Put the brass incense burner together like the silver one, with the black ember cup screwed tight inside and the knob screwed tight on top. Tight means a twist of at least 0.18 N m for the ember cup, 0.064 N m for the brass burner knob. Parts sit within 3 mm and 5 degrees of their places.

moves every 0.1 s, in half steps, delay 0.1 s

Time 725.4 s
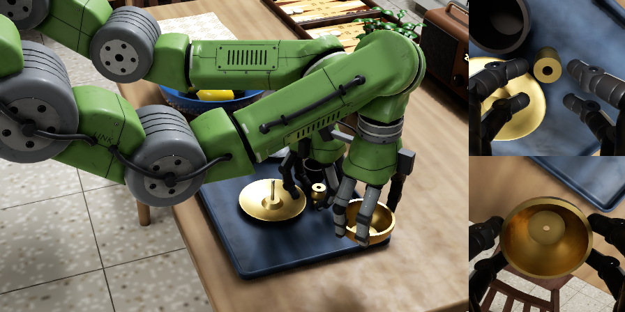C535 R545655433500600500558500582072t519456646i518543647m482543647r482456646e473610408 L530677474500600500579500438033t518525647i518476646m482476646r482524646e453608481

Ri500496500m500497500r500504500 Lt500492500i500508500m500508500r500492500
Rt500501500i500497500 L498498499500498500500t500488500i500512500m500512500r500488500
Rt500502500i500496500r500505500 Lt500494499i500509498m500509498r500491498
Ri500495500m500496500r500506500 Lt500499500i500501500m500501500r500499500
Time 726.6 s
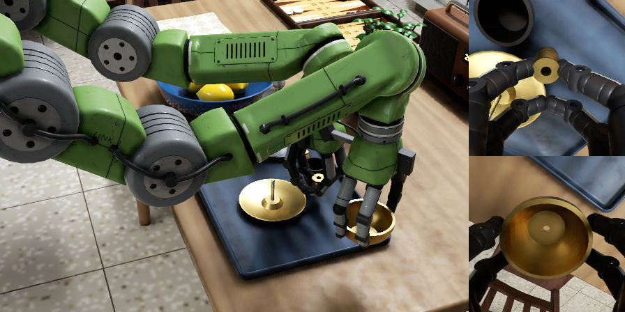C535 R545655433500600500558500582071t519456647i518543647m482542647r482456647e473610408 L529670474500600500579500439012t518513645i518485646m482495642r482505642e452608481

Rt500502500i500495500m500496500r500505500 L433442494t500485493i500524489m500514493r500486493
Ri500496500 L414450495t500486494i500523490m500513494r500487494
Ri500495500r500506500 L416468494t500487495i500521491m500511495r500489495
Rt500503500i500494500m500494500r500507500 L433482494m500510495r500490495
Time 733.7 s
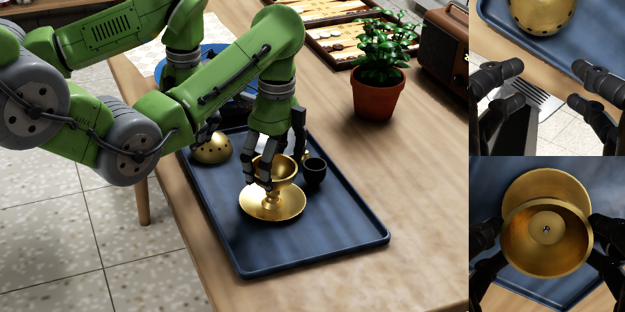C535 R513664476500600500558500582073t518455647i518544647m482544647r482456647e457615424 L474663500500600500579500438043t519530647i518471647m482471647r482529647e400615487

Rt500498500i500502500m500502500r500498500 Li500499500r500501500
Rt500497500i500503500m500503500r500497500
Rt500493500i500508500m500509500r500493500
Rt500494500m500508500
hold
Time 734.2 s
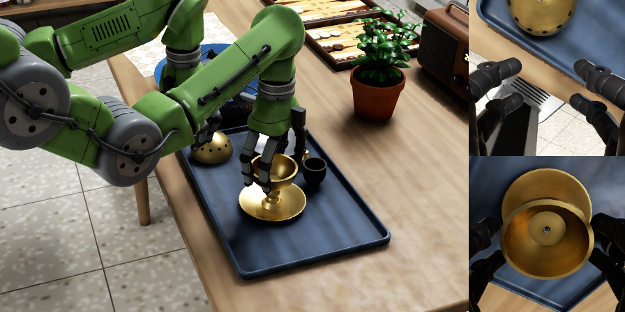C535 R512664476500600500558500582084t518449647i518549647m482550647r482450647e457615424 L474663500500600500579500438045t519531647i518469647m482469647r482531647e400615487

Rm500502500
R499488498
R499466496
R503450482 L505486497500488500500
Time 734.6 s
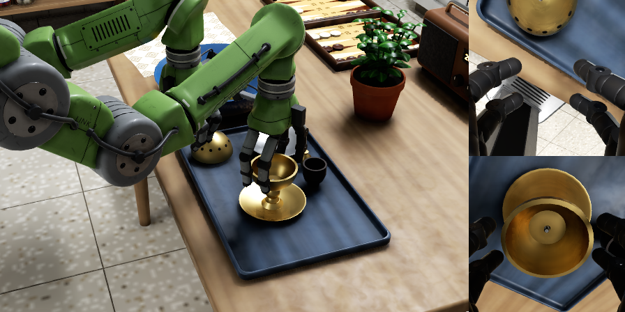C535 R512663476500600500558500582090t518447647i518553647m482553647r482448647e457615424 L474663500500600500579500438045t519531647i518469647m482469647r482531647e400615487

R508446459 L514464496500466500500
R512460431 L529442494500440500500
R516476411e502504480 L545430490500420500500e554468508
R520492399e501508475 L565438486500408500500e571458509
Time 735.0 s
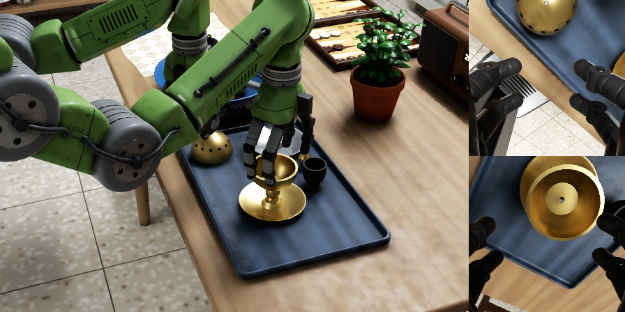C535 R514654466500600500558500582090t518447647i518553647m482553647r482448647e457615421 L478655499500600500593500464045t519531647i518469647m482469647r482531647e404614487

R521500396 L582460483500404500500
R521502394e494512471 L597482483500402500500e594478507
R521502396 L603492483501402498500e601486505
R520502399 L606496482501402498500
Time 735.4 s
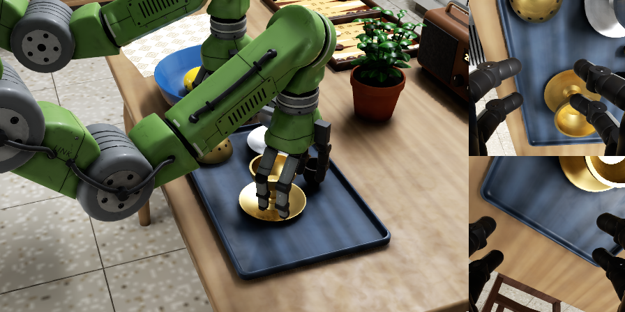C535 R519653445500600500558500582090t518447647i518553647m482553647r482448647e456618411 L496648496499600500595501531045t519531647i518469647m482469647r482531647e420608489

R517512403 L606498482501404498500
R515518417 L603504483501402498500
R510526440 L594514484501402496500
R506522466 L581534487501404496500
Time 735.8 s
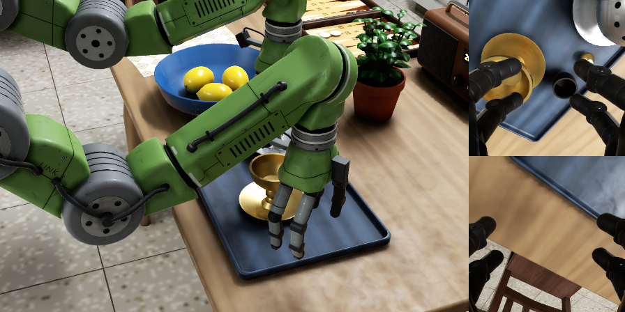C535 R523656427500600500557500582090t518447647i518553647m482553647r482448647e455620403 L517648493498600500554501584045t519531647i518469647m482469647r482531647e442606489

R500512485 L564558490501406496500
L544570492499416496500
L526564495499434496500
L513542498499456496500
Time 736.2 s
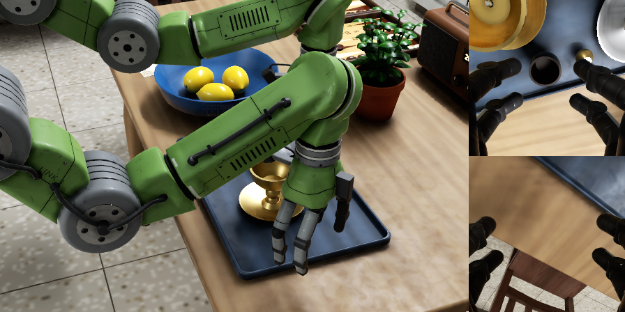C535 R523658424500600500558500582090t518447647i518553647m482553647r482448647e454621401 L530660491498600500494500600045t519531647i518469647m482469647r482531647e454607488

L504520499
hold
hold
hold
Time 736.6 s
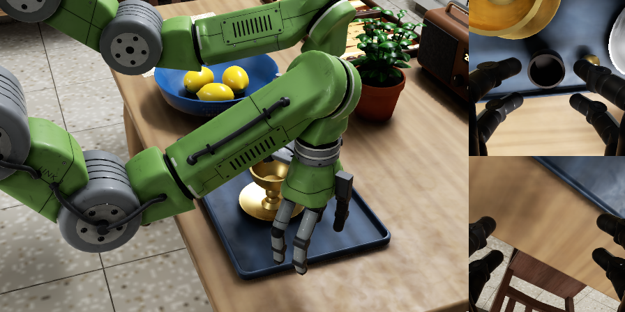C535 R523658424500600500558500582090t518447647i518553647m482553647r482448647e454621401 L532664491500600500481500598045t519531647i518469647m482469647r482531647e455608488

L498500499500500500500
R495498503500498500500 L498502499
R479502515499482498500 L500518500
R457506533496462493500 L500536500
R432512553495440488500 L500544500
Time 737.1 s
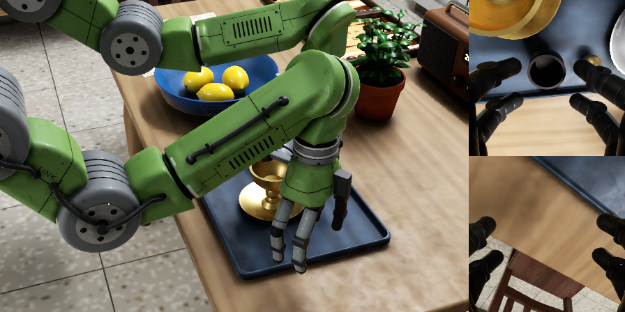C535 R522659425501600499554500584090t518447647i518553647m482553647r482448647e453622401 L532665490500600500481500598045t519531647i518469647m482469647r482531647e455609488

R418514565496426484500 L498538499
R407518572496416484500 L496524499
R409518573499416481500 L498506499
R424524573503424468500
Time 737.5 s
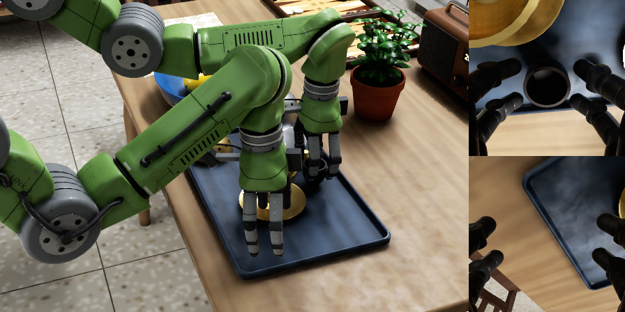C535 R507662438511599499508500600090t518447647i518553647m482553647r482448647e438627401 L532673490499600500481500598045t519531647i518469647m482469647r482531647e455610488

R443528573511436451500
R465530569521454437500
R481528563531468432500
R489526557537476434500
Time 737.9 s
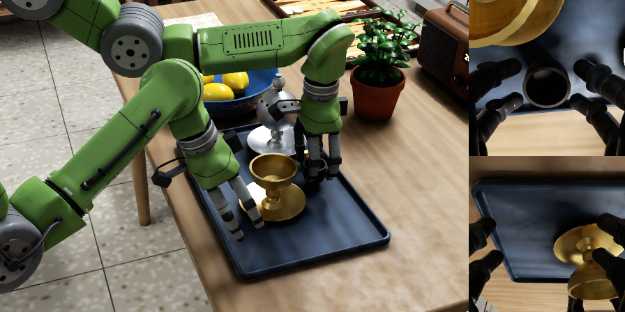C535 R496667453539591514463502593090t518447647i518553647m482553647r482447647e421630390 L532673491500600500481500598045t519531647i518469647m482469647r482531647e455610488

R493526552537480438500
R494522542531482453500
R495512524518488474500
hold
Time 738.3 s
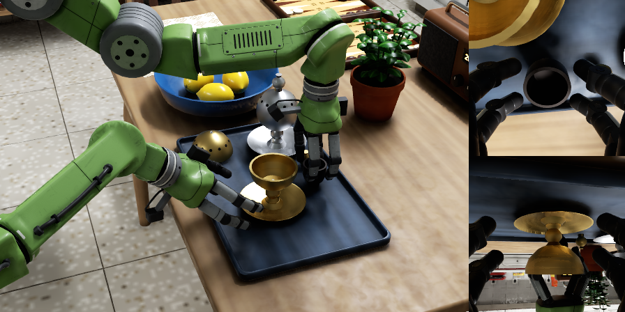C535 R495671465567563539450501586090t518447647i518553647m482553647r482447647e412629375 L532673490500600500481500598045t519531647i518469647m482469647r482531647e455610488

hold
hold
hold
hold
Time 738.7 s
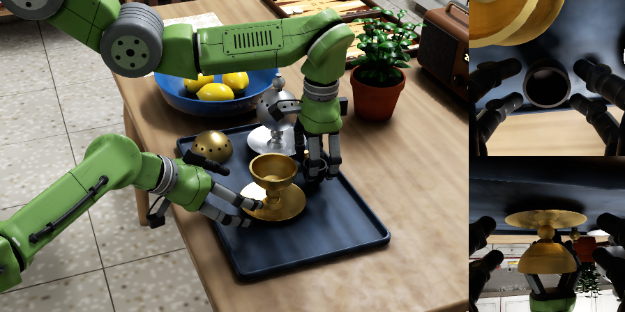C535 R495671466569559542448500585090t518447647i518553647m482553647r482447647e411629374 L532673490500600500481500598045t519531647i518469647m482469647r482531647e455610488

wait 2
R516504509t500507500i500495500m500495500r500505500 Lt500495500i500505500m500505500r500495500
R532508518t500512500i500490500m500490500r500510500 Lt500489500i500511500m500511500r500489500
R541510523t500512500i500488500m500488500r500512500 Lt500496499i500505499m500505499r500495499
R539510524i500488500m500488500r500512500 Lt500489496i500517495m500517495r500483495
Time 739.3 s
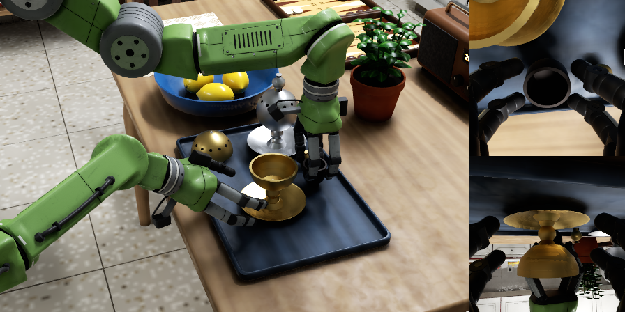C535 R499672467569559542448500585080t518453647i518549647m482549647r482451647e412630377 L532673490500600500481500598037t519526647i518473647m482473647r482527647e455610488

R532508520t500504500i500488500m500488500r500511500 Lt500497500i500503500m500503500r500497500
R523508515t500503500i500495500m500495500r500505500 Lt500496500i500505499m500506499r500494499
R518510510t500504500i500495500m500495500r500505500 Lt500488496i500517494m500517494r500482494
R516510509t500505500m500497500 L498496499t500479491i500530486m500530486r500470486
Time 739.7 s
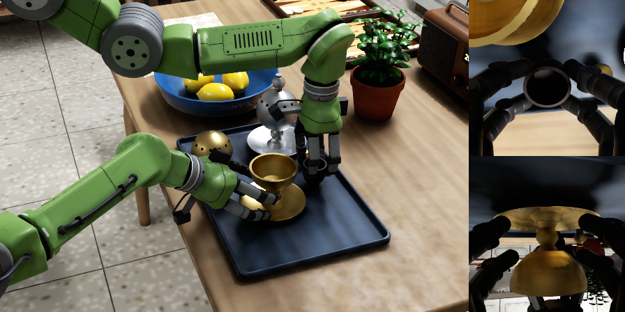C535 R506675471569559542448500585059t518461647i518535647m482536647r482464647e416631383 L532673491500600500481500598026t519521646i518479646m482479646r482521646e455610488

R510512507t500505500 L498476499t500482492i500527488m500527488r500473488
R505512506t500505499i500493499m500493499r500507499 L498452499500498500500t499485494i500523490m500523490r500476489
R500514500t500502500i500499500m500499500r500501500 L496436499500486500500t499487495i500521491m500520492r500478491
R497518497i500501500 L493432496500468500500t499488496i500519493m500518493r500480492
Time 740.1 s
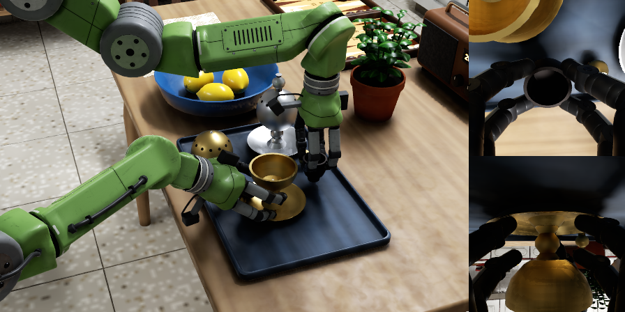C535 R508677473569559542448500585051t518466647i518533647m482533647r482467647e418631386 L532670491500600500481500598021t519519645i518482645m482482645r482519645e455609488

R497518497i500503501 L492430493500442500500t499489496i500518493m500517493r500481492
L490432491499420502500i500517493r500482493
Ri500504501r500499500 L483440489499406502500t499489496m500516494r500483493
Rt501500500 L476452482499404502500t499490496i500516494m500515494
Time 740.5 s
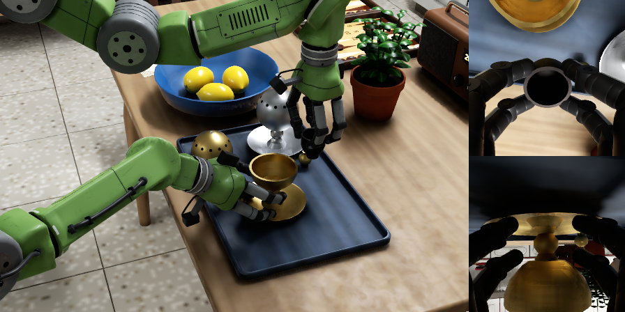C535 R508677474569558543448499585048t518467647i518531646m482532647r482468647e418631386 L530655489500600500447500585022t519519645i518482645m482482645r482519645e455608488

R497518495i500505502 L462470474499404502500
Rt501499500 L454482465500404500500
Ri500506502e498500499 L445494461500404500500e457512485
Rt501499500e498500499 L444498458499404502500e450504485
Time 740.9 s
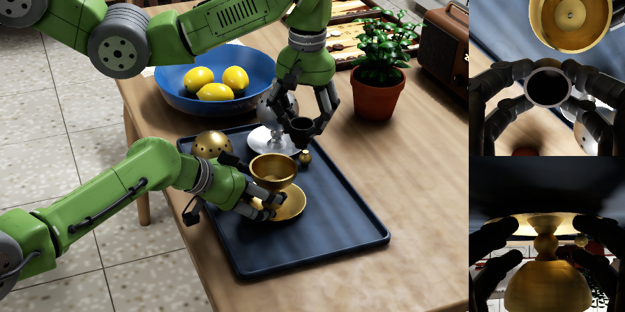C535 R508677474569558543448499585048t518467647i518531646m482532647r482467647e418631386 L523648484501600500406501533022t519520645i518482645m482481645r482520645e450610486

Re498500499 L446500463499412502500e453498488
Rt502499500i500507502 L457500468499428502500e463500491
L474500482499456502500e478500496
Ri500508502 L490500493e492498500
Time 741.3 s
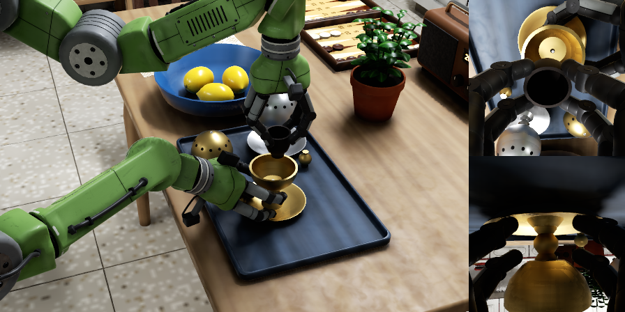C535 R508677474569558543447499585048t518467646i518531646m482532647r482467647e418631386 L513647476500600500404501473022t519520645i518482645m482481645r482520645e441611483

Le500498500
R497518495498502501500
Ri500508501
hold
hold
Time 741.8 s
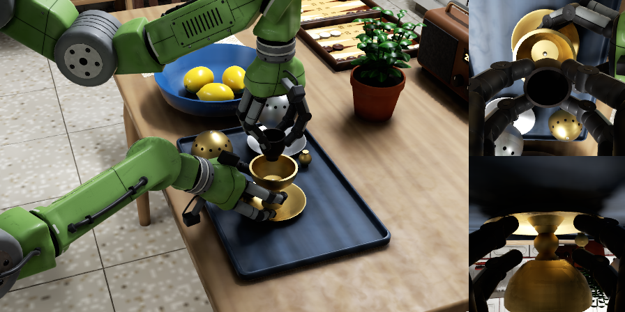C535 R509677474569558543448500585048t519468646i518532646m482532647r482467647e418630386 L512647475500600500406500466022t519520645i518482645m482481645r482520645e440610483

Rt501498501 L501500502
Ri500508502
Rt501497501 L502500501
Ri500509502
hold
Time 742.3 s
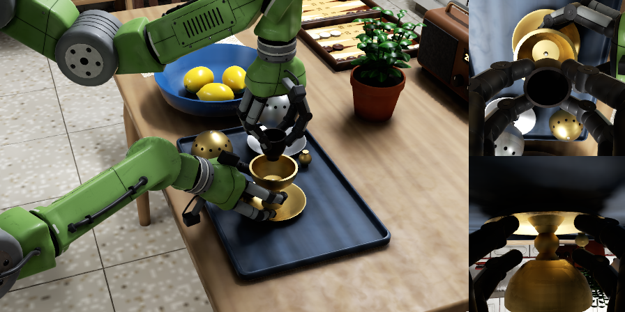C535 R509677473569558543448500585048t519468647i518532647m482532647r482467647e418630387 L512648476500600500406500466022t519520645i518482645m482481645r482520645e440610483

Ri500509501 L499500502
L499510502
Rt500496501 L502528501
L502542499
L502546499
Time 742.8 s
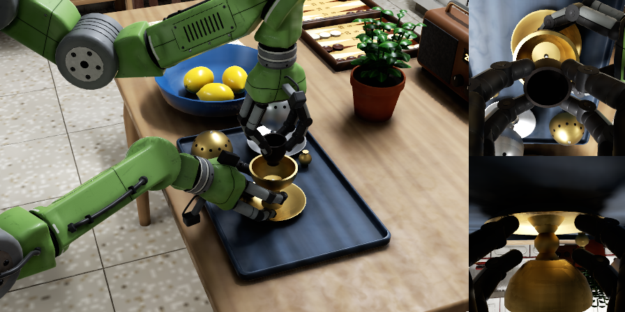C535 R509677473570558543448500585049t519468647i518533647m482532647r482467647e418630387 L512651476499600500406500466022t519520645i518482645m482481645r482520645e440612483

L502538501
Rt501496500 L500526500
R495518496 L499518502
L499514502
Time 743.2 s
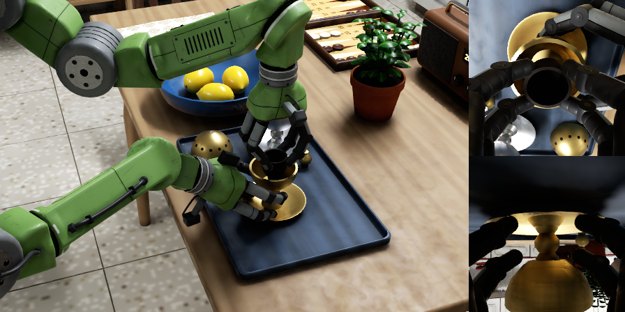C535 R509677473569558543448499585050t518467647i518533647m482532647r482467647e418630387 L513658475499600500406499466022t519520645i518482645m482481645r482519645e439615483

L499510502
Rt501498500i500509501 L500504500
hold
Lt499488496i501517494m501516494r501481493
Rt500499500i500510501 L500502500500526500500
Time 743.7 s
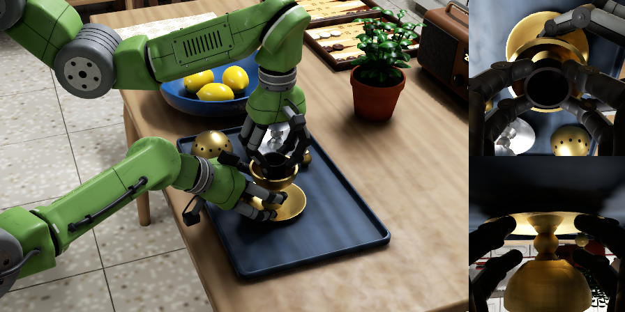C535 R509677474570558543448499585051t519465646i518532646m482532647r482467647e418630387 L512660476500600500406500466022t519520645i518482645m482482645r482520645e439616483

L500502500500572500500
Rt500500501 L500502500500608500500
L500502500500622500500
L500502500500622500500
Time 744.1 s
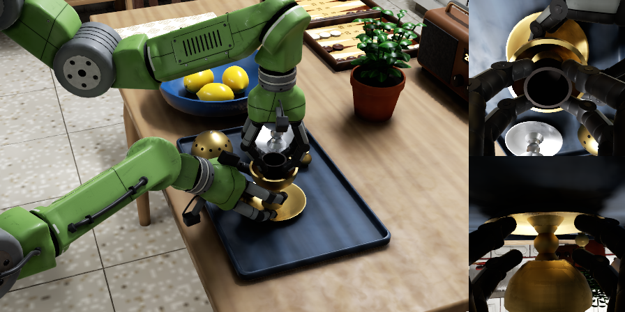C535 R509677474569558543448499585051t518466646i518533646m482532647r482467647e418630387 L512660476500600500400500507022t519520645i518482645m482482645r482520645e438615483

L500502500500622500500
Rt501500500e500502500 L498502499500624500500e494482500
L498502499500624500500t499489496i501516493m501515494r501482493
L498502499500624500500
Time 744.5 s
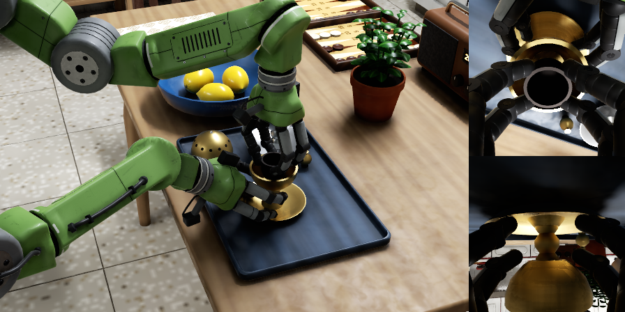C535 R509677473570558543448499586051t518466647i518533646m482532647r482467647e418631387 L512660475500600500440500580022t519520645i518482645m482482645r482520645e438613483

L499502502500624500500
L499502502500624500500
Rt501500500 L499502502500624500500i501517494m501516494r501481493
Ri500509502 L499502502500622500500t499489496i501518493m501517494r501481493
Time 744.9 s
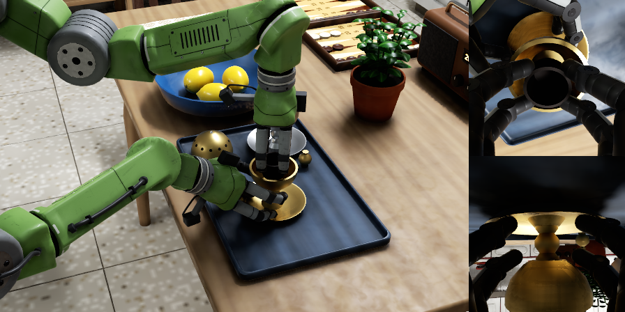C535 R509677473570558543448500585051t518466647i518533646m482532647r482467647e418631387 L512660476500600500522500597022t519519645i518481645m482481645r482519645e437610483

L499502502500622500500
L499502502500622500500
Rt501501500 L499502502500622500500
L499502502500622500500
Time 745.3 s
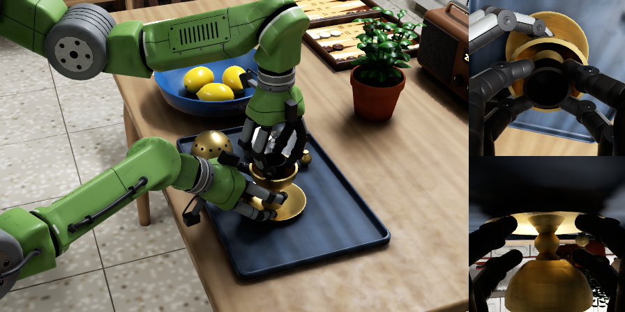C535 R509677474570558543448499585051t518466647i518533647m482532647r482467647e418631387 L512660476500600500589500547022t519519645i518481645m482481645r482519645e436607483

L501502502500622500500
Re500502500 L501502502500622500500e498478499
Ri500509501 L501502502500622500500
L501502502500622500500i501518493m501517493r501482493
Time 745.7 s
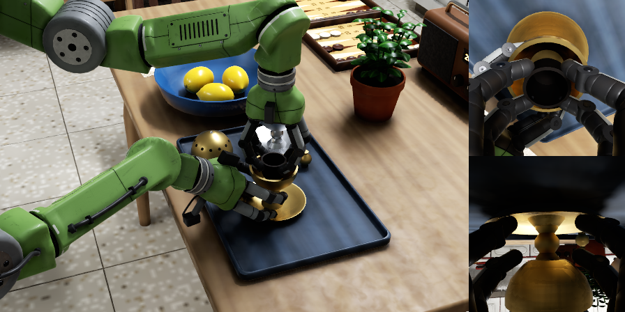C535 R509677473570558543448499585051t519467647i518533647m482532647r482467647e418631387 L512660476500600500593500463022t519519645i518481645m482481645r482519645e436604483

L501502502500622500500
L501502502501622498500
L502502501501622498500
L502502501500622500500
